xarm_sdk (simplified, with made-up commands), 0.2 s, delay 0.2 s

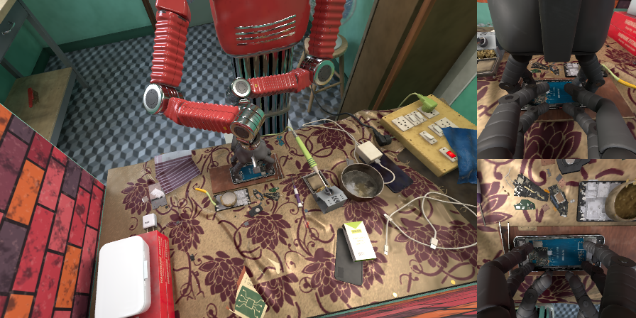R 488 -140 28, 0 0 -100, 3 -100 0, 77, tips 18 -44 147, 18 50 147, -18 49 147, -18 -46 146. L 457 -145 43, 85 -4 -52, -4 -100 1, 22, tips 18 19 146, 18 -19 147, -18 -19 147, -18 18 146. Camera 904 -186 744, -55 1 -84, 18 98 -11
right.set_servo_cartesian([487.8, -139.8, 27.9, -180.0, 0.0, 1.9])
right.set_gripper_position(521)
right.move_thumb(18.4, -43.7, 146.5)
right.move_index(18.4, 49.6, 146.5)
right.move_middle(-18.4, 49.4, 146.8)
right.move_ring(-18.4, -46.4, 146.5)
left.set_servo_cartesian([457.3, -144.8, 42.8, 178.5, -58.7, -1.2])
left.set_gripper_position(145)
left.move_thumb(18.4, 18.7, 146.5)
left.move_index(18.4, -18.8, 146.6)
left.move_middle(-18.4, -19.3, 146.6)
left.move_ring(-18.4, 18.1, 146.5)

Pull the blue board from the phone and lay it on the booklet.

right.set_servo_cartesian([488.0, -140.3, 41.8, -180.0, 0.0, 1.9])
right.set_gripper_position(420)
right.move_thumb(18.4, -1.2, 132.8)
right.move_index(18.4, -12.6, 124.4)
right.move_middle(-18.4, -12.8, 124.5)
right.move_ring(-18.4, 13.1, 123.4)
left.set_servo_cartesian([457.4, -143.8, 35.3, 179.8, -58.2, -2.3])
left.set_gripper_position(152)
left.move_thumb(18.4, 19.4, 146.8)
left.move_index(18.4, -19.4, 146.7)
left.move_middle(-18.4, -19.4, 146.5)
left.move_ring(-18.4, 28.0, 149.5)
